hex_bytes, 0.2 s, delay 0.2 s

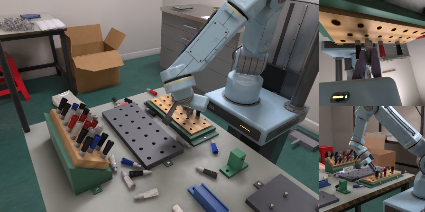R 108 428 676, 25 81 53, -90 -1 44, 13. Base. Camera 1307, 2 53 85, 100 -3 0

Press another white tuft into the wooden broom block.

81C7FF82B800800800FFA800800800
